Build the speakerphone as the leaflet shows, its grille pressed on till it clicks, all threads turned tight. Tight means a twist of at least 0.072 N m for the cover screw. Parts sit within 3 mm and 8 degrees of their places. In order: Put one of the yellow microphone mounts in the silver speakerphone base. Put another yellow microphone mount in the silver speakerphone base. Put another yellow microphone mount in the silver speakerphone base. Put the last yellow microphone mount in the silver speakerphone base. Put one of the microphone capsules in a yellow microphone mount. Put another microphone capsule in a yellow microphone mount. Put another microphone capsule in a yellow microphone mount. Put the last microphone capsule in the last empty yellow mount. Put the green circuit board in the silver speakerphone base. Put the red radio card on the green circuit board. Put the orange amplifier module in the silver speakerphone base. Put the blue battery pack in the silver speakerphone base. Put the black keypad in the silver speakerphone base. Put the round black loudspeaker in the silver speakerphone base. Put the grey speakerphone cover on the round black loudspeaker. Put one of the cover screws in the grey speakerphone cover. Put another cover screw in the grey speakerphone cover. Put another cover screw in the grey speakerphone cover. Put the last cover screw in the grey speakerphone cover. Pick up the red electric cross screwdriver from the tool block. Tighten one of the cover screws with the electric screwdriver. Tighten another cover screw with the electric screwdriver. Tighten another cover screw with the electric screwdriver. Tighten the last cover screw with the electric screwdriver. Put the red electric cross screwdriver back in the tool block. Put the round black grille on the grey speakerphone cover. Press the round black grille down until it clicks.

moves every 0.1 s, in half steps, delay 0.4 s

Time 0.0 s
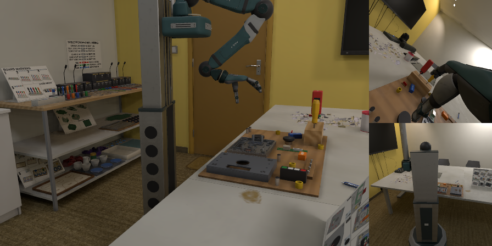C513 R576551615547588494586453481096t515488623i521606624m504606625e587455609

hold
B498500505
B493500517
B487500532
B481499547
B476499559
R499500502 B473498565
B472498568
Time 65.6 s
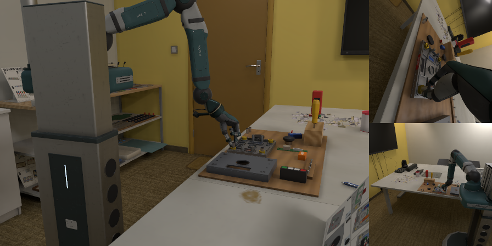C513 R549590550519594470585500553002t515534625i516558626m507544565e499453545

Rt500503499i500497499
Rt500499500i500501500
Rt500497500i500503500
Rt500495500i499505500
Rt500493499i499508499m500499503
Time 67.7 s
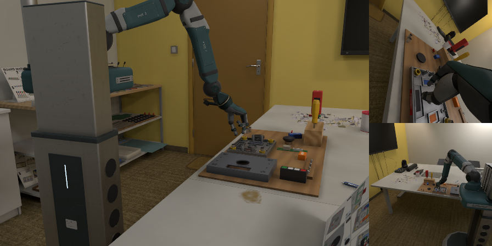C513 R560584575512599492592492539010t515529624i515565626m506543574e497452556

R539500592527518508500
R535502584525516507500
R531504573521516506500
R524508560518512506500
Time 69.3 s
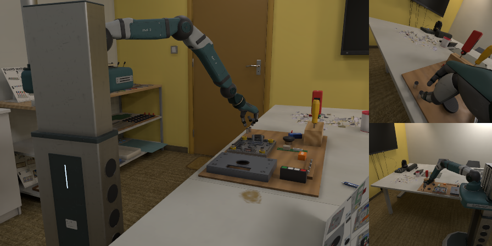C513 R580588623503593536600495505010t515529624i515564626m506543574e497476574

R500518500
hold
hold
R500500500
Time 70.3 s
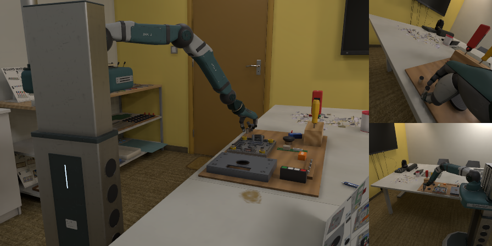C513 R579595625503593536600495506012t515527624i515566626m506543574e497483575

Rt500501499i500498499
Rt500505498i500495498m500500499
Rt501507497i501493497m500500497
R500498500t501508498
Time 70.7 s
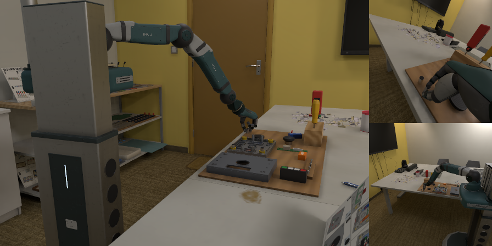C513 R579595625503593536600495506003t515533625i515560626m506543574e497483575

R498488496m500500497
R496478486500502500500m500500497
R487472464500504500500t501507498m500500497
R480472441500508500500
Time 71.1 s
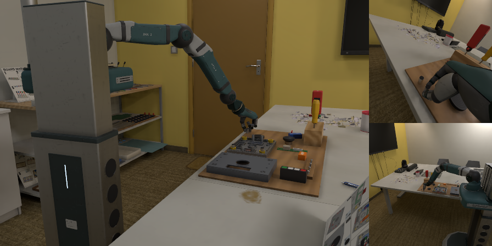C513 R579595625503593536600495506002t515534624i516559625m506543573e497483575

R477474423500510500500m500500497
R473478415499512502500
R473480412499512502500
R476484415500512500500m500501498
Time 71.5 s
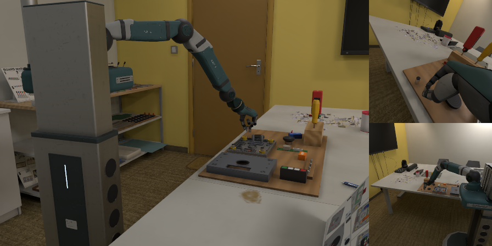C513 R578591622504593536600495504002t515534624i516558625m506544569e497477573

R477488423500512500500
R479494433499510502500
R485502448499508502500
R488510460499506502500
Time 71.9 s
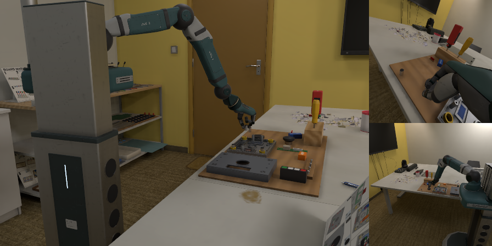C513 R572586604507593536600495496002t515534624i516558625m506544567e498464566

R495514478
R499514492
R501510498
hold
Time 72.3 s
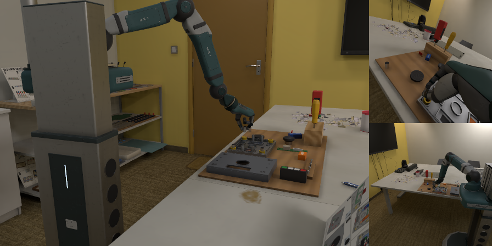C513 R568584589509593535599495488002t515534624i516558625m506545565e498459560

hold
hold
R498502499501500498500
R497504500
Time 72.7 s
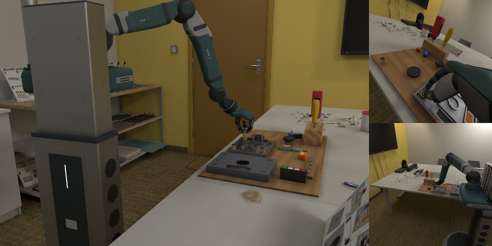C513 R567587586509593535599495487002t515534624i516558625m506545565e499460559

R497506500
R500506500
R500506500
R500506500
R500504500
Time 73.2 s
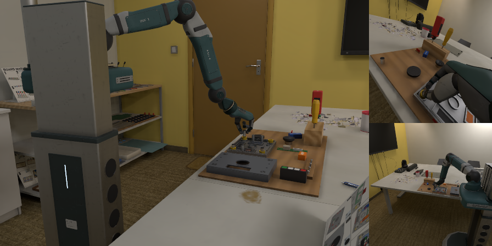C513 R567588586510593535599494486002t515534624i516558625m506545565e500461559

hold
hold
R500504500498498499500
R500508500
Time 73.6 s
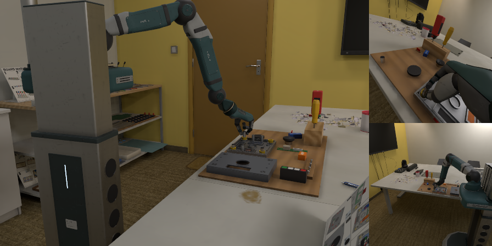C513 R567589586510593535599494486002t515534624i516558625m506545565e500462559

R500508500
R500504500
hold
hold
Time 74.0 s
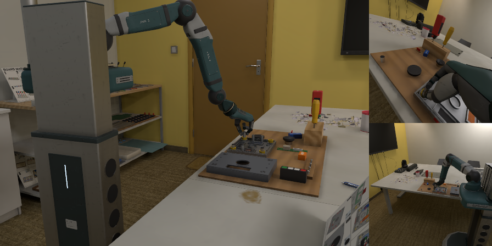C513 R567590586510593535599494487002t515534624i516558625m506545565e500462559

Rt501504499i501497499
Rt500499500i500499500
R500500500t500498500i500502500
Rt500496500i499504500
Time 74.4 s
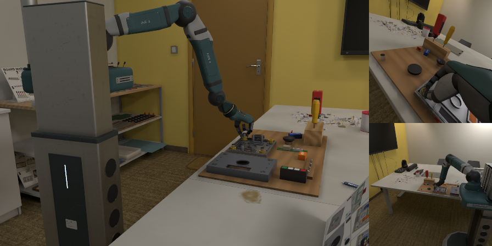C513 R567591586510593534599494487002t515534624i516558625m506545565e500463559

hold
Rm500500501
Ri500502500m500499505
hold
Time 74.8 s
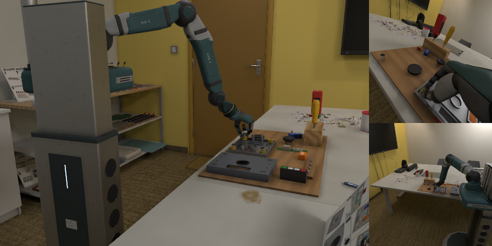C513 R567591586510593534599494487004t515533624i516559625m506545565e500463559

R500494500i500501500m500501504
R500482503m500501503
R504474511m500500502
R510476526500496500500m500500502
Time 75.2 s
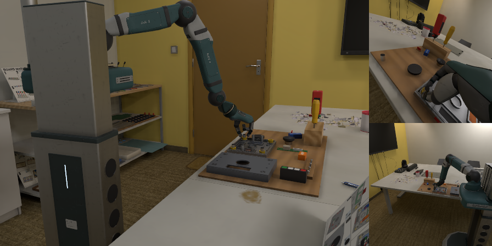C513 R567591586510593534599494487009t515530624i515563625m506544567e500464559

R518482548500492500500m500500502
R528486568500490500500
R532492582500490500500
R534494586500488500500m500499501
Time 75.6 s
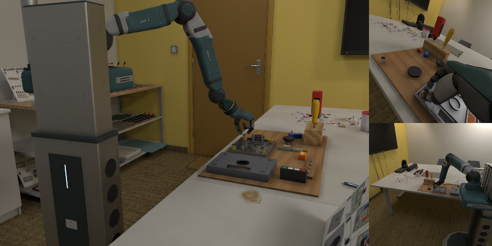C513 R568587587510593535599494487009t515530624i516564625m507544571e499461559

R533496587500488500500
R533498587502490501500
R532500579502492501500
R527502570501492498500
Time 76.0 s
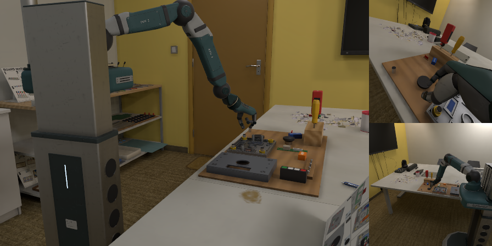C513 R573584601508593535600494494009t515530624i516564625m507544573e498463565

R521504557501494498500
R516508544500496500500
R512510530500496500500
R505514517
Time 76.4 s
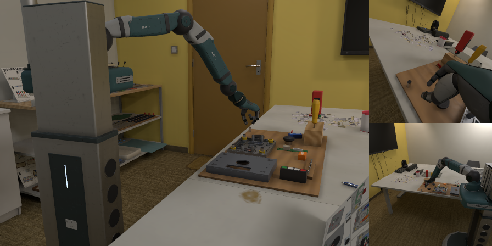C513 R580584619504593536600495502009t515530624i515564625m507543574e497472572

R501512506
R500506500
hold
hold
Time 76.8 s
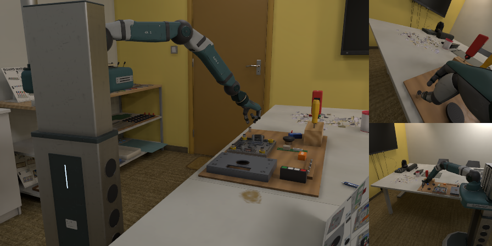C513 R584586630502593536600495506009t515530624i515564625m507543574e497480575

hold
R498506509t500497500i499502500
R496514515500498500500
R497526510t500498500i500502500
R499532504
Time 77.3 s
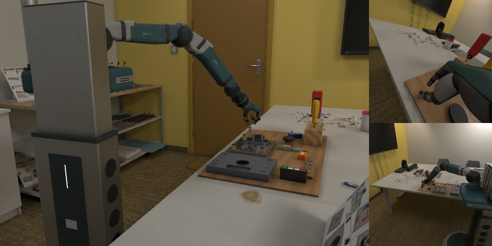C513 R584587630502593536600495507009t515530624i515564625m507543574e497482576

R497528500
R499518502
R500508500
hold
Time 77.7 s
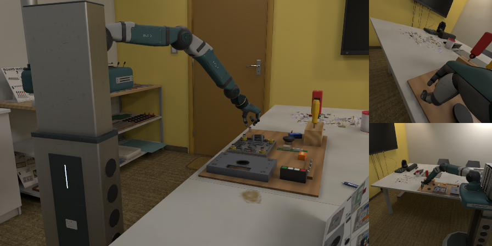C513 R584590632502593536600495508012t515527624i515566625m507543574e496486576

hold
hold
Rt500506500i500495500
hold
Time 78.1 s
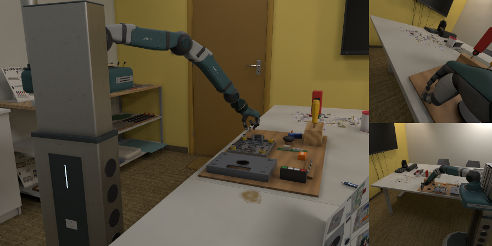C513 R584595633502593536600495508012t515527624i515566625m507543574e496491576

Ri500495500
Rt500505500i500495500
Rt500504500i500495500
Rt500502500i501494500
Rt501503499i501496499
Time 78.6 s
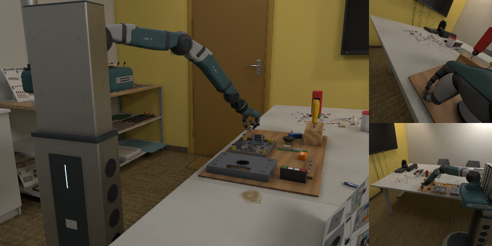C513 R584595632502593536600495508007t515531624i515563626m507543574e496490576

Rt501507497i501494497m500500497
R500494497
R502482491t501509498i501492498m500500497
R505474471500504500500m500500497
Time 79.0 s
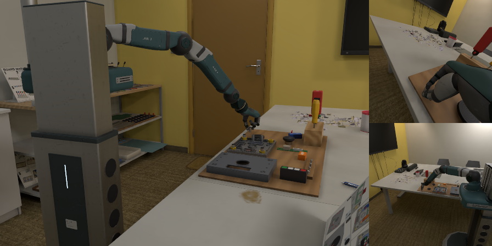C513 R584595632502593536600495508003t515534625i516559626m507543574e496490576

R509474441500508500500m500500497
R513476419500512500500
R516480406500514500500m500500497
R517484398500516500500
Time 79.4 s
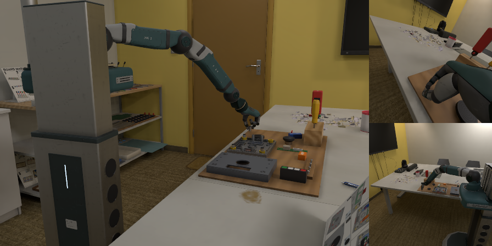C513 R584593632502593536600495507002t515534624i516559625m507543571e496488576

R516484396500516500500
R516484396500516500500m500501498
R518488394499516502500
R518490400499516502500
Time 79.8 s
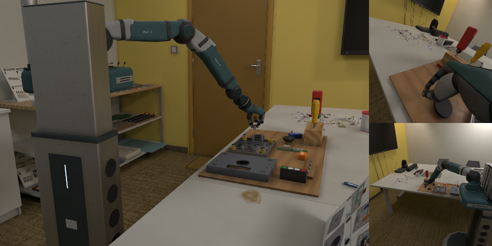C513 R587588615506593536600494499002t515534625i516558626m507544568e499478569

R515492410500514500500
R512498423500512500500
R508506438500510500500
R508512458500506500500
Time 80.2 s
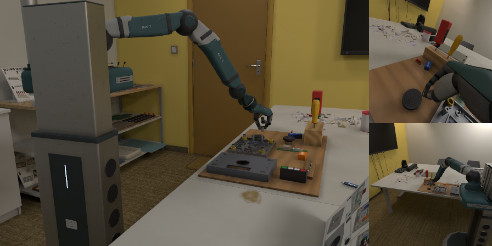C513 R590585592510593535599494486002t515534625i516558626m507545565e502471559

R503516480
R501514493
R500506497500500500500
hold
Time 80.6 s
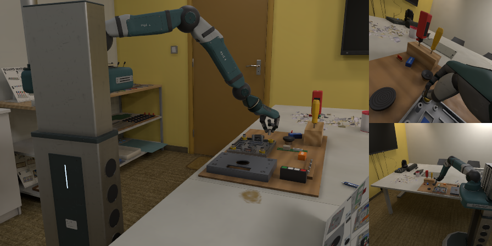C513 R593584576513593534597495477002t515534625i516558626m507545565e504469551

hold
R500500500
R500502500
R500504500500502503500
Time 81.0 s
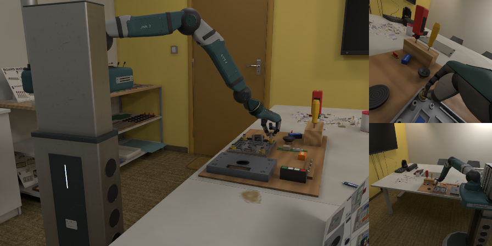C513 R594587573514593533597495475002t515534625i516558626m507545565e504472550

R500506500
R500506500
R500506500
R500508500500500500500
hold
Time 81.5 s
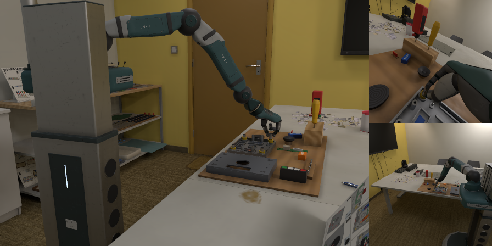C513 R594588573513593534597496475002t515534625i516558626m507545565e504472550

R500502500
hold
hold
R499502502
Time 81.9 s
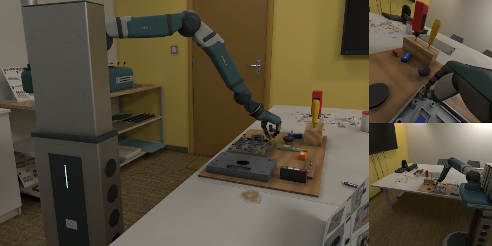C513 R594589573513593534597496475002t515534625i516558626m507545565e504473550

R499506502
R499506502
R500506500
hold
hold
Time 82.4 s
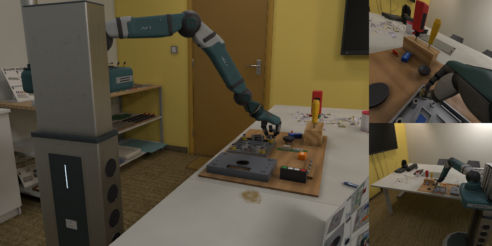C513 R594590573513593534597496475002t515534625i516558626m507545565e505474550

hold
Rt500508498m500500499
Rt500504499i500496499
Rt500499500i500501500m500500501
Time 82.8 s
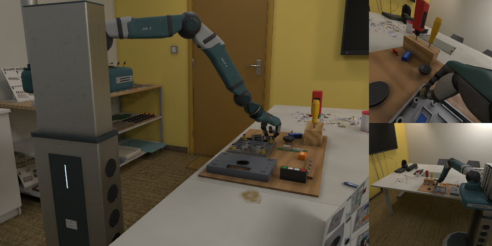C513 R594591573513593534597496475002t515534625i516558626m507545565e505475550

Rt500498500i500502500m500500501
Rt500496500i499504500
Rt500494499i499507499m500500502
Rt500496499i499505499m500498504
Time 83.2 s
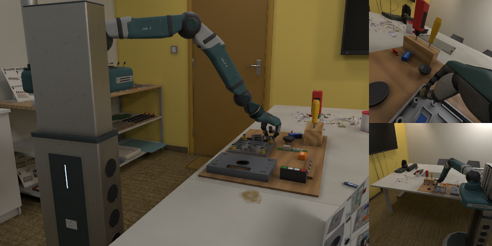C513 R594591573513593534597496475003t515534625i516559626m507545564e505475550

Rt500499500i500502500m500500503
hold
R500490500i500499500m499500502
R500476500m499500502
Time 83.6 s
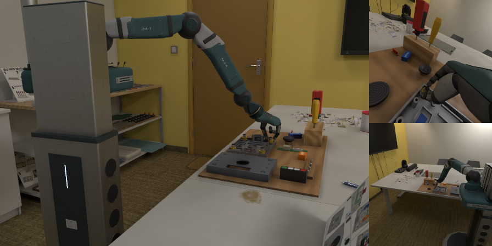C513 R594591573513593534597496475010t515529624i515564626m507545567e505475550

R499466502
R499460502m500500502
R499464502m500500502
R499474502m500500502
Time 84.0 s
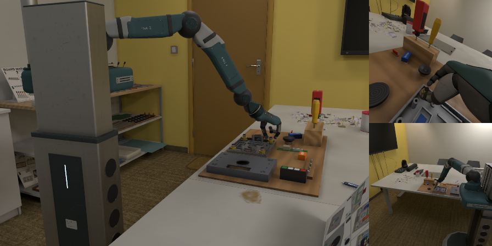C513 R594589573513593534597496475010t515529625i515564626m506544570e505474550

R499486502m500500502
Rm500500502
R502498501
hold
